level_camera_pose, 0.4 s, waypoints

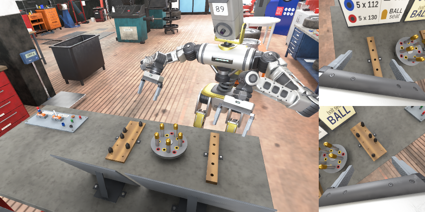R -93 496 844, -38 82 -42, -74 0 67, 110. L 257 495 551, -36 82 -44, -77 0 64, 110. Base. Camera 680, -3 56 83, 100 5 0
R477624461462582458426500567110 L564624388464582456423500564110 B500500500

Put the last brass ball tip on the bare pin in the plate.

done
